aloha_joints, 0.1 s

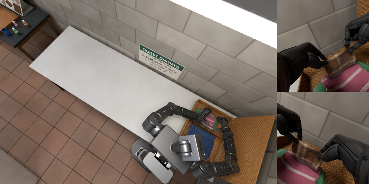R joints 52 47 -79 68 -21 11 110, 632 -227 137, 26 46 -85, 88 24 40, 0, tips 15 30 105, 14 42 105, 5 38 53, -8 36 47, -18 35 42. L joints 51 -2 -85 60 -14 -49 108, 614 -134 138, 40 -34 -85, -91 -9 -40, 0, tips 14 -33 105, 16 -44 106, 6 -38 53, -8 -36 47, -18 -35 42. Torso joints 860. Base. Camera -115 191 1583, 27 21 -94, 68 -73 3
[0.899, -0.029, -1.482, 1.048, -0.251, -0.851, 1.892, 0.00, 0.014, -0.033, 0.105, 0.016, -0.044, 0.106, 0.006, -0.038, 0.053, -0.008, -0.036, 0.047, -0.018, -0.035, 0.042, 0.903, 0.821, -1.387, 1.190, -0.371, 0.185, 1.924, 0.00, 0.015, 0.030, 0.105, 0.014, 0.042, 0.105, 0.005, 0.038, 0.053, -0.008, 0.036, 0.047, -0.018, 0.035, 0.042, 0.860, 0.000, 0.000, 0.000]

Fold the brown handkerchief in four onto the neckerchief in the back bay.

[0.868, -0.023, -1.493, 1.080, -0.265, -0.876, 1.904, 0.00, 0.014, -0.050, 0.098, 0.016, -0.027, 0.098, 0.006, -0.038, 0.053, -0.009, -0.036, 0.047, -0.018, -0.035, 0.042, 0.863, 0.848, -1.377, 1.232, -0.365, 0.171, 1.911, 0.00, 0.015, 0.046, 0.099, 0.017, 0.027, 0.098, 0.005, 0.037, 0.053, -0.009, 0.035, 0.047, -0.018, 0.034, 0.043, 0.860, 0.000, 0.000, 0.000]
